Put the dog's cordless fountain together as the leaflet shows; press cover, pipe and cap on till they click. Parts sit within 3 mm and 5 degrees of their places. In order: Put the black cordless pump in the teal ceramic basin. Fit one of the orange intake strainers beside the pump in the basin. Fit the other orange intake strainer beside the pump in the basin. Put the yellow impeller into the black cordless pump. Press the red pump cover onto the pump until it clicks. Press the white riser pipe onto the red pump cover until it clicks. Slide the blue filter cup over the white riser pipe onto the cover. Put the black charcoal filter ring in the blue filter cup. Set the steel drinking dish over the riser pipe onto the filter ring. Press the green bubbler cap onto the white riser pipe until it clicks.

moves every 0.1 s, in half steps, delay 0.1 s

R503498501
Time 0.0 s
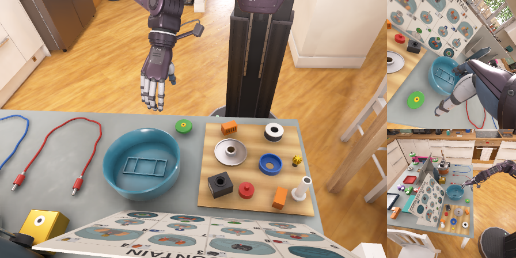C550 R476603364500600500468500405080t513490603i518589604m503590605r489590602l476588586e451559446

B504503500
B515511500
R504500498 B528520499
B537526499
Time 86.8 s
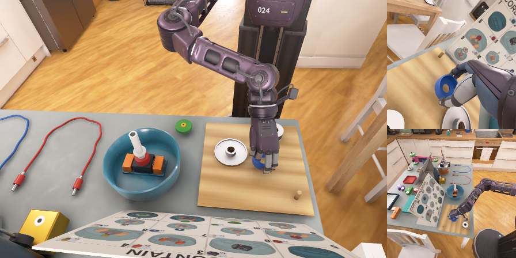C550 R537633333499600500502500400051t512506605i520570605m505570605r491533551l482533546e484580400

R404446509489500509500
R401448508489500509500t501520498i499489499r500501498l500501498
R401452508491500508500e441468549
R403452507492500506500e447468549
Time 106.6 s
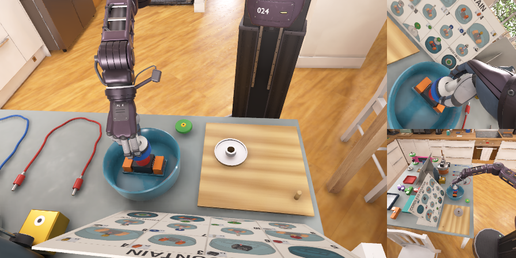C550 R459616335499600500503500400044t513507604i520564606m505564605r491536547l481536543e458561423

Rt500494500i500510500m500510500r500500503l501498502
Rt500498500i500508500m500508500r500499503l501497503
Rt500501500i500504500r500498506l500499503
R503488503m500501500r500500503l500499502
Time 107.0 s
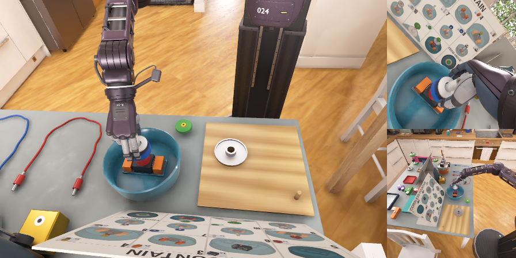C550 R458616334499600500503500400059t513502605i520574606m505573605r492535549l482534545e458560423

R505474502r500500503
R519458505t500505500i500491500m500495500r500500503l501499504
R545448509t500505500r500499503
R571462513t500505500i500497499m500495500
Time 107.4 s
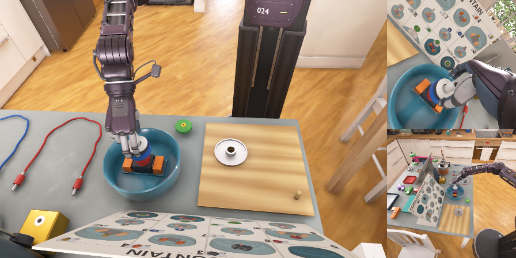C550 R460612335499600500503500400055t513505605i520572606m505573605r492534554l482532547e458558424

R594494516t500504500i500498500m500495500e502478504
R606526520499500498500t500496500i500508500m500505500e506488493
R611542520i500507500m500506500e511494485
R611546520t500502500i500497500m500498500
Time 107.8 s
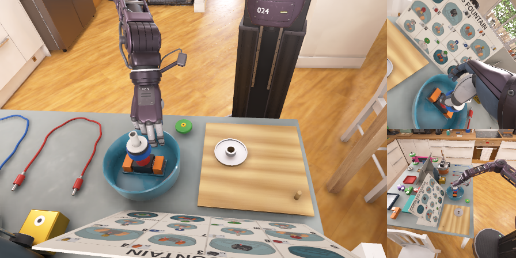C550 R476609337499600499503500400046t513509605i520568606m505568605r492534555l482532550e458554425

R608544519t500511499i500491499m500491499r500500499l500501499
R609546521t500505500i500496500m500495500r500501500l500501500
R606546520501502497500t500503500i500499500m500499500r500501500
R604552519m500500501r500500501
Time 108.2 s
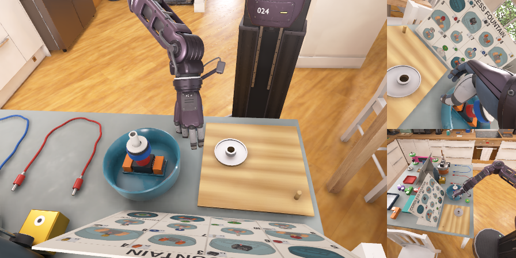C550 R497618341499600499503499400039t513513604i520565605m505565605r492534555l482533549e461555419

R592556517e534532457
R573556512m500499500
R544546507
R521530504
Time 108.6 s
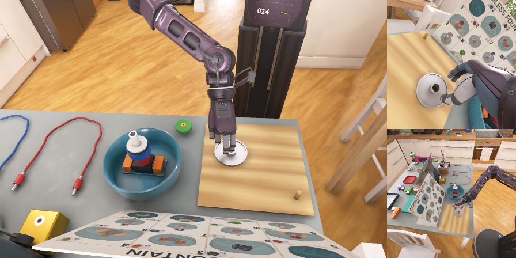C550 R515629344500600500502500400040t513513605i520566605m505566606r492534556l482533550e468562411

R508516503
hold
hold
hold
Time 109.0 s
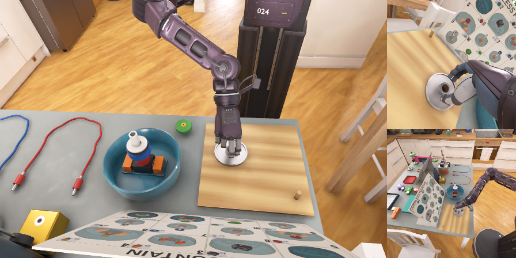C550 R518633344500600500502500400040t513513605i520566605m505565605r492534556l482533550e469565410

hold
R501498502
hold
R500498500
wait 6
R503510503
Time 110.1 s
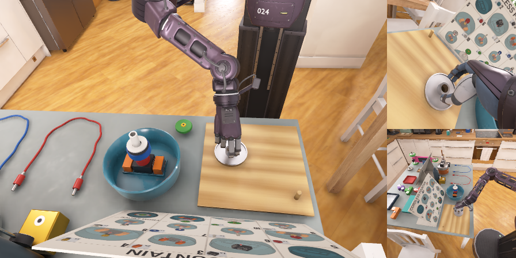C550 R517633344500600500502500400040t513513605i520566605m505565605r492534556l482533550e469565410

R503520503500498500500t500505500i500495500m500495500
R503526503
R503524501t500505500i500495500m500495500
Rt500504500i500494500m500495500e507504495
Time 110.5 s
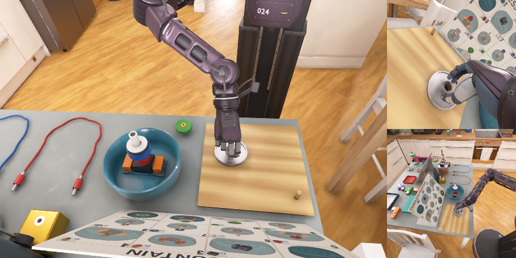C550 R517637345500600500503500400031t513517605i520562605m505561605r492534556l482533550e469567410

Rt500504500i500494500m500495500
R501500502t500504500i500494500m500499500
Rt500501500i500498500m500499500
R501500502t500511497i499494498m500494497r500500499l500500499
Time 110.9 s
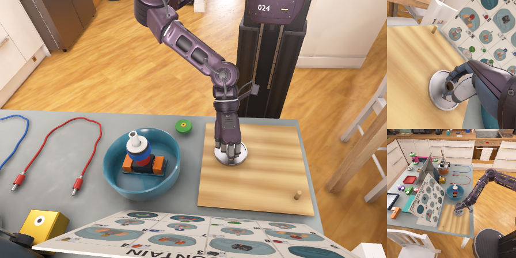C550 R517639345500600500503500400025t513520605i520557606m505559606r492534556l482533550e470567409

Rt501521493i498489496m500488495r500500497l500500498
Rt502522493
R500490500t502520494m500490497l501500498
R497474499r500500498l501500498
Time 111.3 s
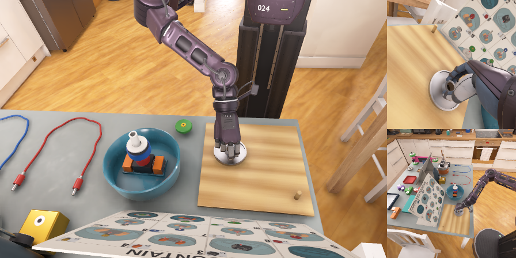C550 R517639345500600500503500400022t513522604i520555605m505557605r492534553l482533548e470567409

R484454498r500500498
R464436496r500500498l500500498
R441426495495500504500
R425424493489500509500t502522492i498490497m499488495r500500498l500500498
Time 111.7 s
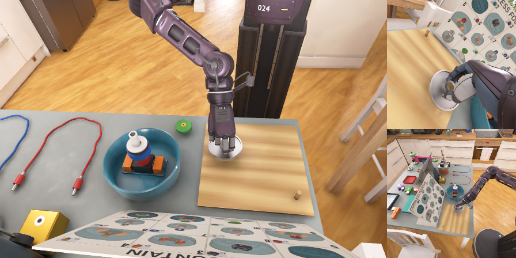C550 R512629344500600500503499400022t513521604i520555605m505557605r492534551l482533546e467562412

R414426493485500511500t502525491i498489497m499487495r500500498e465458550
R409430491485500511500t503528489i498487496m499486494r500500498l500501498e467462551
R407432492487502510500t503527489r500501498e470466552
R407432490489502509500
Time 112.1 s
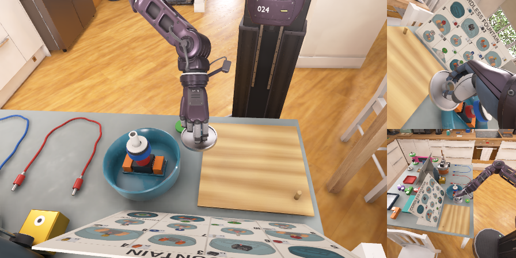C550 R494615342493599490503490401021t513522604i520555605m504557605r492534549l482534544e460554421

R407436490489500509500t502526490m501485494l500501499
R407436490487500510500
R407442492485500511500m500485494r499501499
R409448491485500511500
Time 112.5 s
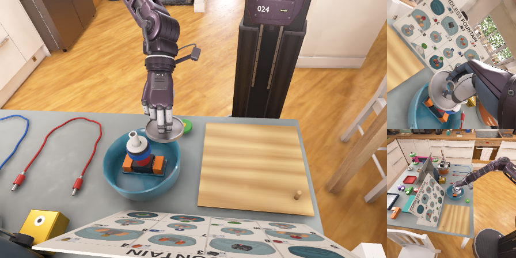C550 R475602339487598482503482402021t514522604i520555605m506557605r492535548l482535543e455550430

R425470493491500508500e492494521
R450494495
R475510498
hold
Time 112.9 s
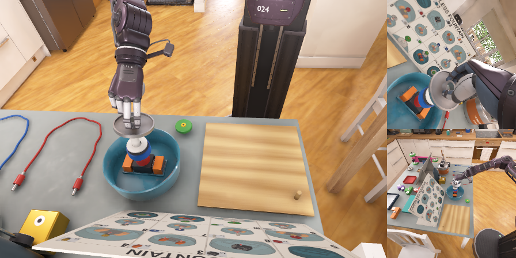C550 R461598338483596476504477403021t514522604i520555605m504557605r491535547l482535543e453549435

R500502500
hold
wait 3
R505498502t500526490r500501500
hold
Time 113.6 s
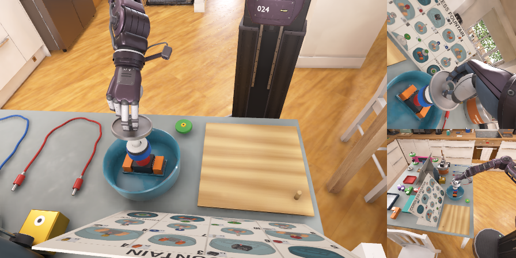C550 R460599338483596477504477403021t514522604i520555605m504557605r491535547l482535543e453550435

hold
hold
hold
hold
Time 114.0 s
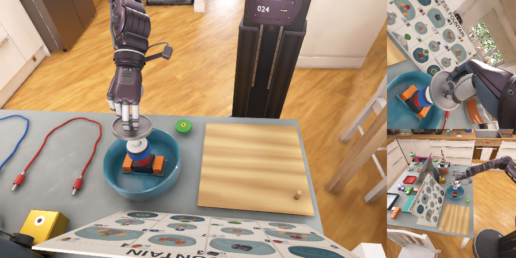C550 R461599338483596477504477403021t512523604i520555605m504557605r491536547l482535543e453550435

hold
R503506501497502503500
R504514500493502505500
R504518500
R504514500
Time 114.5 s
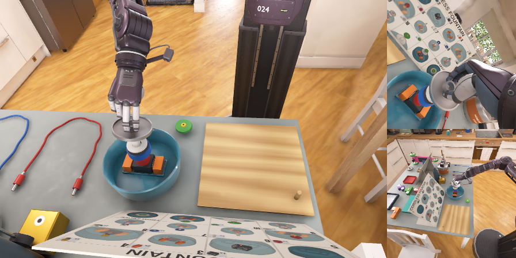C550 R461600338481595475504475403021t512523604i520555605m504557605r491536547l482535543e453551435

R502506499
R498502496
R498500494
R497500493502500499500
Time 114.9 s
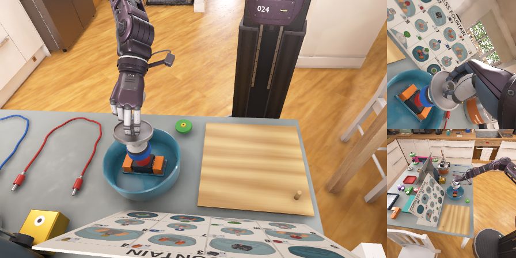C550 R460603337481595474504474403021t512523604i520555605m504557605r491536547l482535543e453552435

R497500493514500492500
R495500493525500483500
R498500494534500477500
R498502496532500478500
